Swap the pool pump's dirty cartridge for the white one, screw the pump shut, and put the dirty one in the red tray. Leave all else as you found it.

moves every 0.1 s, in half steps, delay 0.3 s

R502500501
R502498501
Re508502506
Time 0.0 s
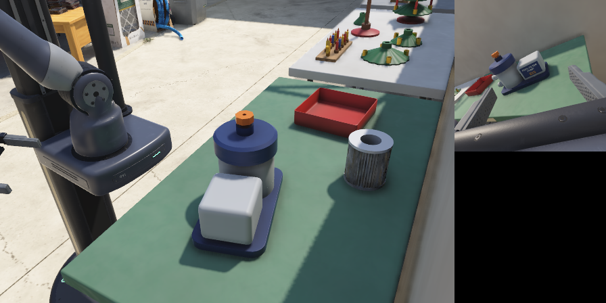C533 R395598407599507485484522404110e363518437

Re514508512
Re519510516
Re522512518
Re522514518
Re521514517
Re517514515
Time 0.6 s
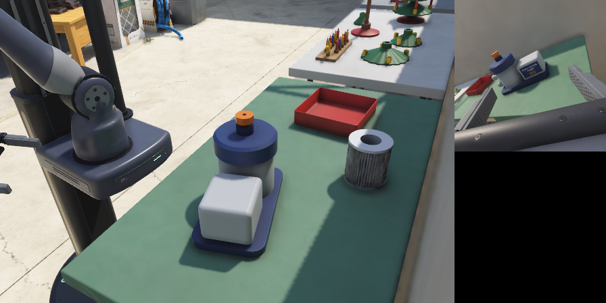C533 R395598407599507485484523404110e367520440

Re513512511
hold
hold
hold
hold
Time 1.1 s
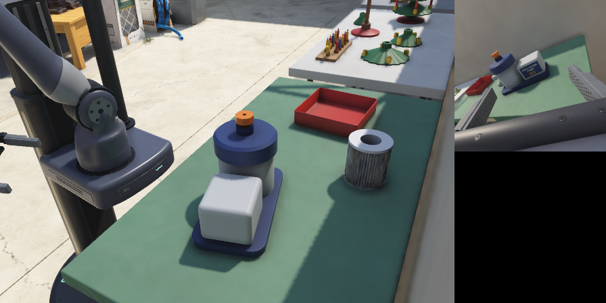C533 R395598407599507485484523404110e371523444

hold
R524496510500486509500
R553492520501468516460
R577488530501454525460
R592486535497444532460
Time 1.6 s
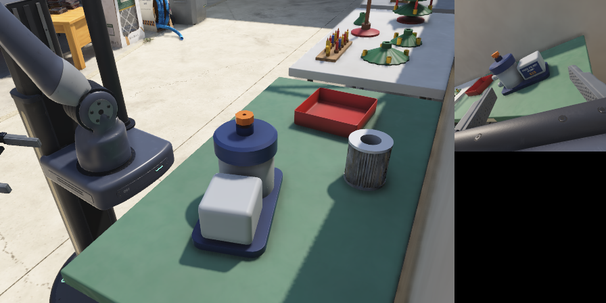C533 R397598408599509489487522403110e373522444

R597484538494442535467
R597484538491440536500
R591484537488442532500
R592484535484444532500
R593484533478446529500
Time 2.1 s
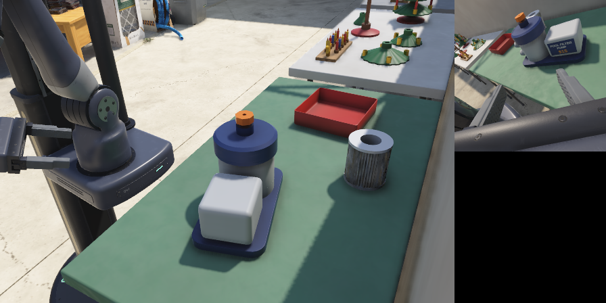C533 R420595417585538537531522407068e396514450

R592484531475444528500
R591484528474446525500
R593484524471448521500
R594484522469448518500
R592484522466450514500
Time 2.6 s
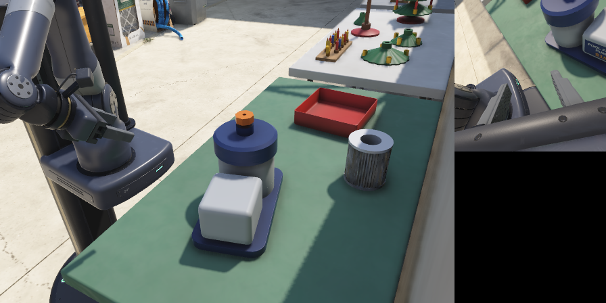C533 R445591426542567561569520431062e409510462

R593484520465452512500
R597484520462452508500
R598486518462452504500
R598488518462452499500
R602488515462452495500
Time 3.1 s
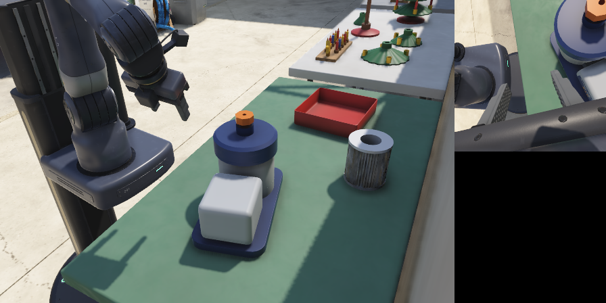C533 R470587431503589546593515465062e415510465

R600490514462454490500
R593494515468460488500
R582498514473464487500
R556504508481474488500
R534510504487484491500
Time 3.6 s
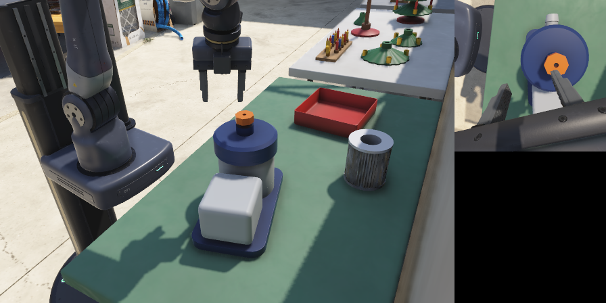C533 R497584436495599511600505505062e426512466

R513508500494492495500
R503502499
hold
hold
hold
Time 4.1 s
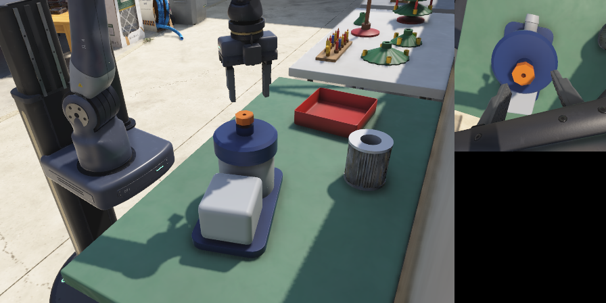C533 R506585437500600500598500520062e429513467

hold
hold
R496498498
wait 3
R488522496500506500500
R480544495500512500490
R484552496500512500500
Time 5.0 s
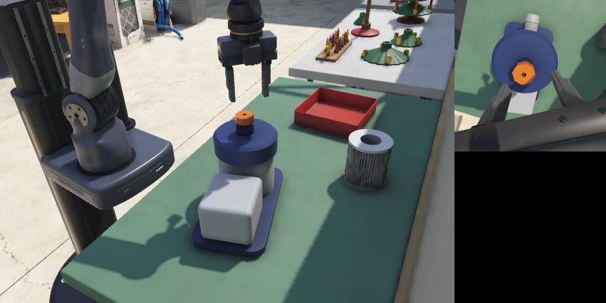C533 R506585437500600500598500519062e429513467

R492550498500508500500
R496540498500504500500
R498526499
R498512499
hold
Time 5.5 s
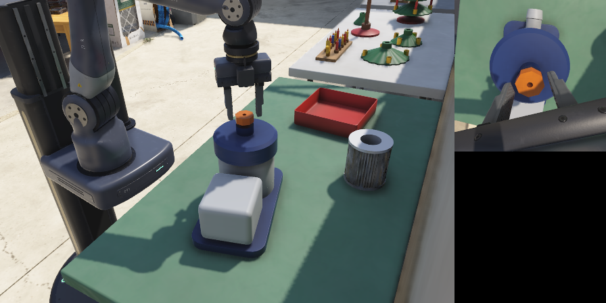C533 R503598436500600500599500511052e429513466

R498500499
R500500500500500500460
R500500500500500500460
R498498499500500500460
R497498501500500500460
R500498500500500500490
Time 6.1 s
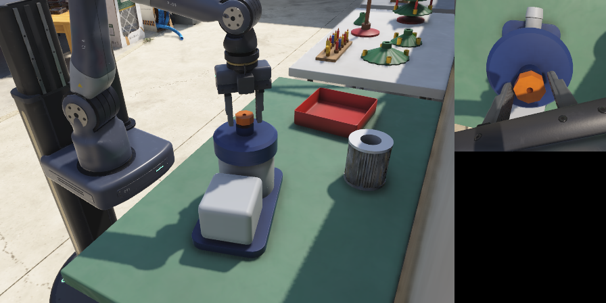C533 R503599436500600500599500511043e430513466

R500498500500500500490
R500498500500500500490
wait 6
R500498500500480500500
R500498500500458500500
R500498500500438500500
R500498500500424500500
R500498500500410500500
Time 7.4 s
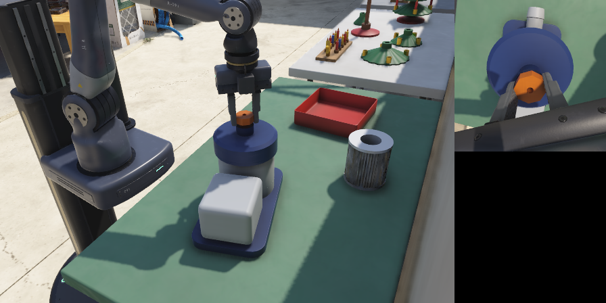C533 R503599436499600500598501521038e430513466

R500498500500400500500
R498498499498396499500
R498498499498396499500
R498498499498396499500
R498498499498396499500
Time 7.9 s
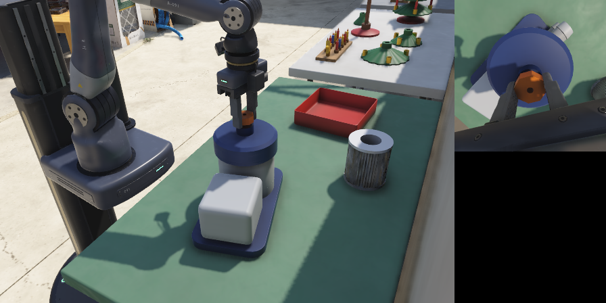C533 R503599436499600500553500585038e430513466

R498498499498396499500
R498498499499396497500
R498498499499396497500
R498498499499396497500
R498498499499398497500
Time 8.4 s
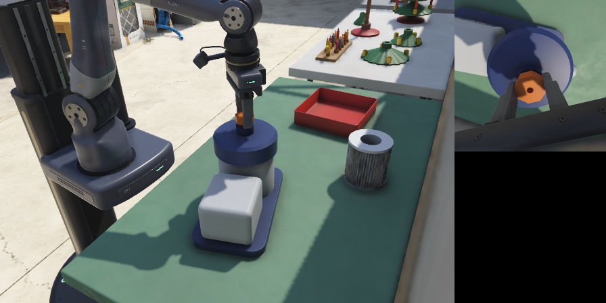C533 R503599436499600500458500591038e430513466

R498498499499396497500
R499498497499398497500
R499498497499398497500
R499498497499396497500
R501498498499396497500
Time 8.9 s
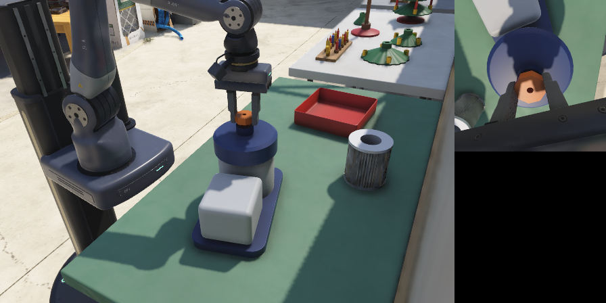C533 R503599436499600500401499516038e430513466

R501498498499394497500
R501498498499404497500
R501498498499440497500
R501498498501478498500
hold
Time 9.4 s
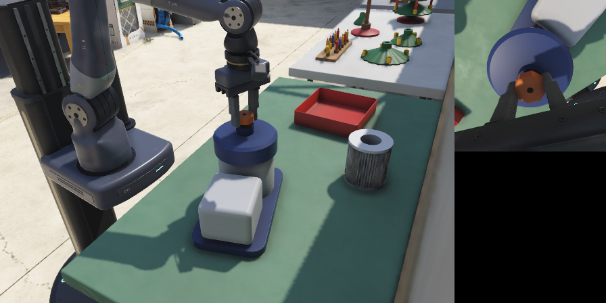C533 R503599436499600500432499427038e430513466

hold
R501498498501502498512
hold
hold
hold
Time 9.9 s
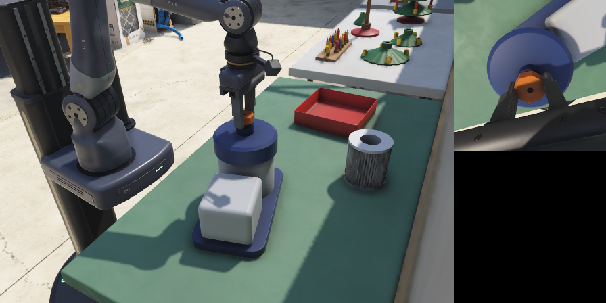C533 R503599436499600500446499416039e430513466

R497498501500508500500
R497498501500544500500
R498500499500582500500
R498500499500598500500
R498500499500602500500
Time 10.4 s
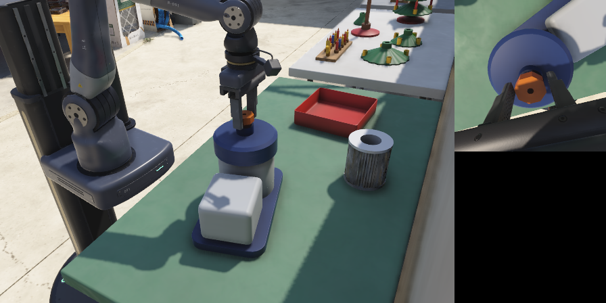C533 R503599436499600500440500420050e430513466

R497498501501604498500
R498498499501602498500
R498500499500604500500
R500500500502604501500
R499498502502602501500
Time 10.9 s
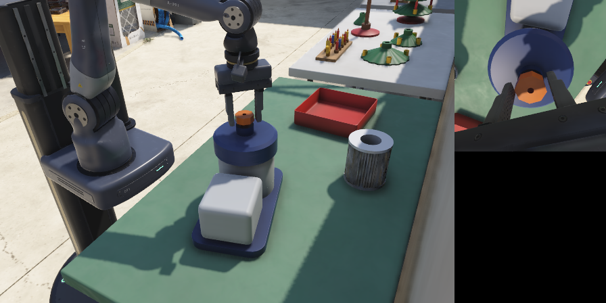C533 R503599436500600500400500501050e430513466

R498498499500604500500
R498500499500604500500
R498500499500604500500
R498500499502602501500
R498498499503602499500
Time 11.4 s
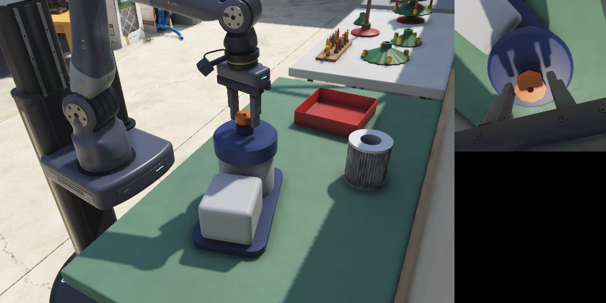C533 R503599436500600500445500584050e430513466

R498498499501602498500
R497498501500602500500
R497500501500604500500
R498500499500604500500
R500498500502602501500
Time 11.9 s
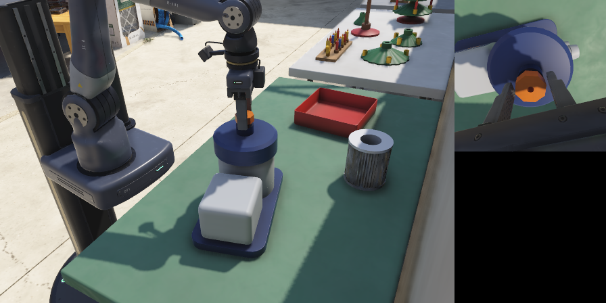C533 R503599436500600500530500595050e430513466

R500498500503604499500
R498500499500604500500
R498500499500604500500
R498500499500604500500
R498498499500604500500
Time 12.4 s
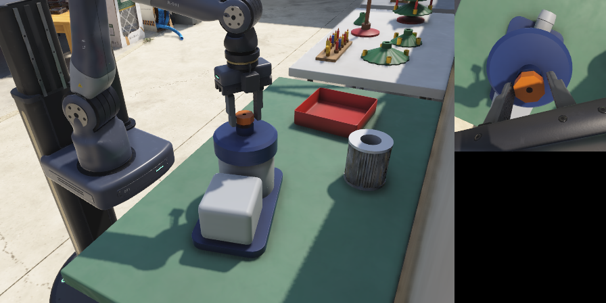C533 R503599436500600500596500528050e430513466

R498498499501602498500
R497500501501602498500
R497500501500604500500
R500498500502594501500
R498498499500558500500
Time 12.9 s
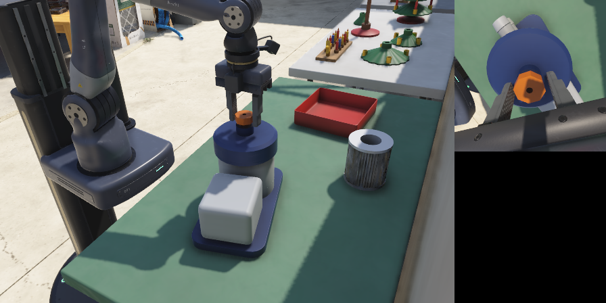C533 R503599436500600500569500428050e430513466

R498500499500520500500
hold
R498498499500500500460
R498498499500500500460
R498500499500498500460
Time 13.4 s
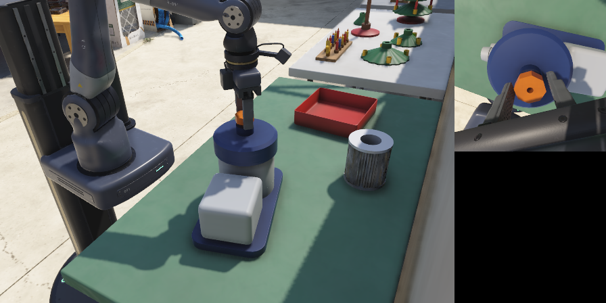C533 R503599436500600500520500402050e430513466

R498500499500498500460
R498500499500492500500
R498500499500454500500
R498500499498412499500
R498500499498392499500
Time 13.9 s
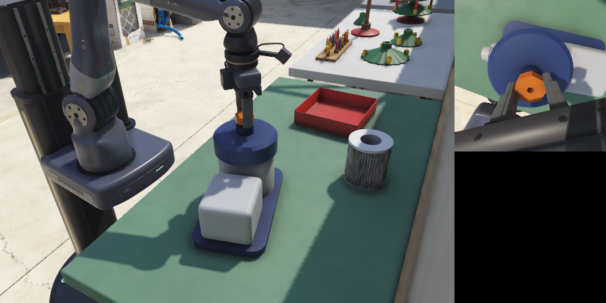C533 R503599436500600500522500402038e430513466

R498500499498390499500
R498500499498392499500
R499500497498390499500
R499500497498388499500
R499500497499388497500
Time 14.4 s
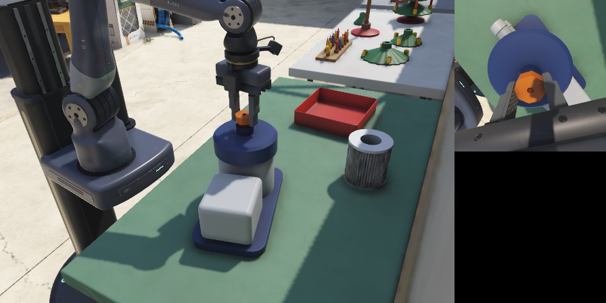C533 R503599436499600500582501443038e430513466

R499500497499390497500
R501500498499390497500
R501500498499390497500
R501500498499390497500
R501500498499388497500
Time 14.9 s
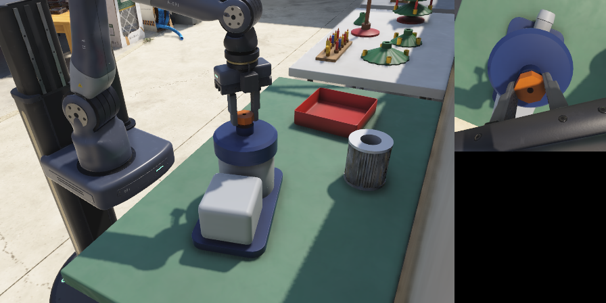C533 R503599436499600500585501553038e430513466

R501500498499390497500
R501500498499390497500
R500500500501392498500
R500500500501390498500
R500500500501390498500
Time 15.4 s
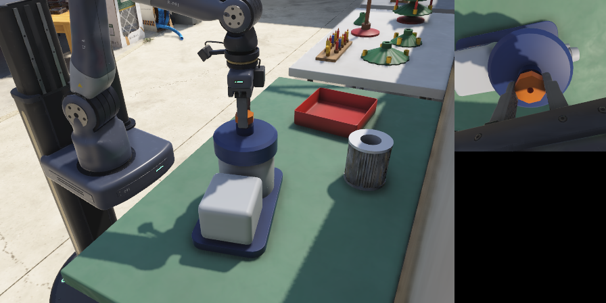C533 R503599436499600500497500600038e430513466

R500500500501390498500
R500500500501390498500
R500500500501390498500
R500500500501390498500
R500500500501390498500
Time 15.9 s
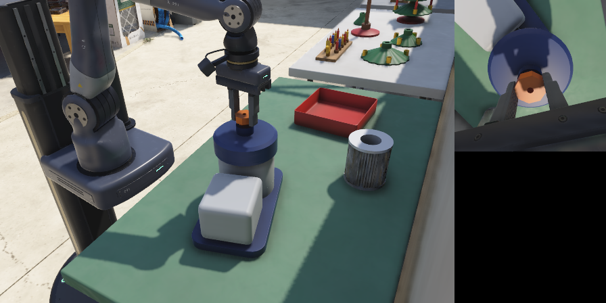C533 R503599436499600499412500548038e430513466

R500500500500390500500
R500500500500388500500
R500500500500398500500
R498500499500436500500
R498500499500478500500
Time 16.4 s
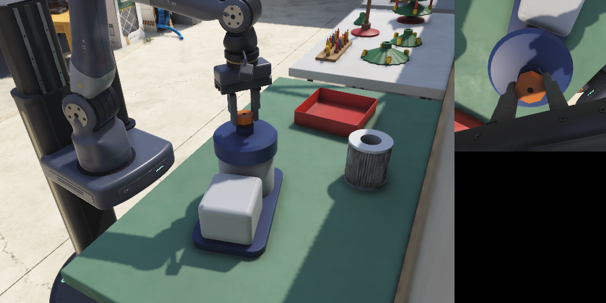C533 R503599436500600500410499456038e430513466

hold
hold
R498500499500500500512
hold
hold
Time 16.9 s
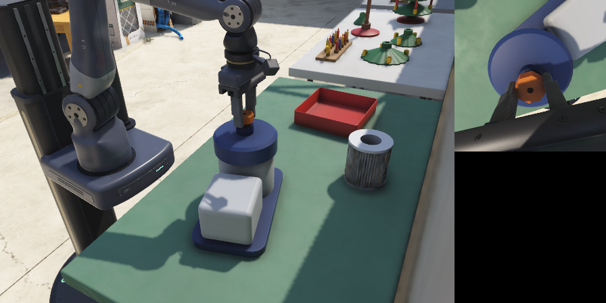C533 R503599436500600500441500419038e430513466

hold
R500498500500508500500
R500498500500544500500
R497498501500582500500
R497500501501600498500
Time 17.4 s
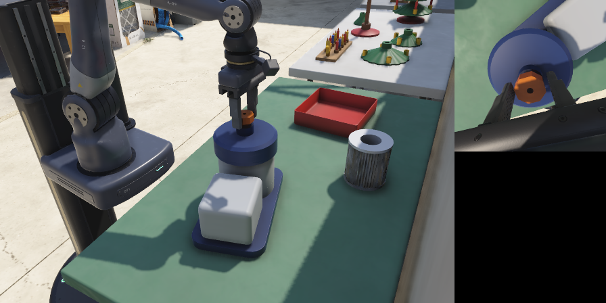C533 R503599436500600500440500420050e430513466

R498500499501602498500
R498498499500604500500
R498498499502602501500
R498500499502604501500
R498500499500604500500
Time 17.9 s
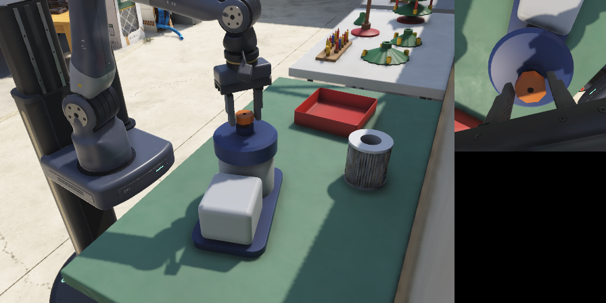C533 R503599436500600500401500487050e430513466

R500498500500602500500
R498498499500604500500
R498500499500602500500
R497500501501602498500
R497500501503604499500
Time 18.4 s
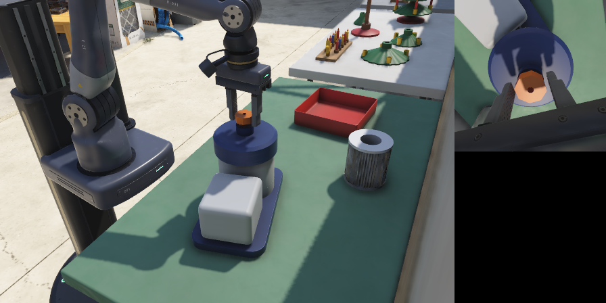C533 R503599436500600500435500576050e430513466

R498498499502604501500
R500498500500604500500
R500500500500602500500
R498500499502604501500
R498500499503602499500
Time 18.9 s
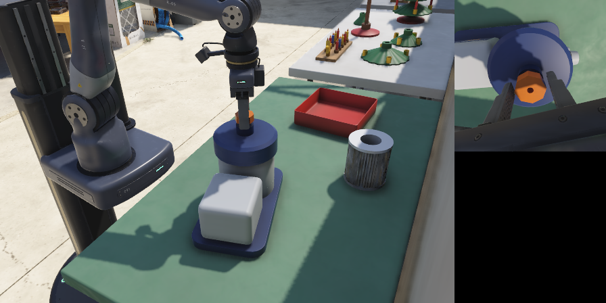C533 R503599436500600500526500597050e430513466

R498498499501602498500
R498498499500602500500
R498498499500604500500
R498500499500604500500
R497500501500602500500
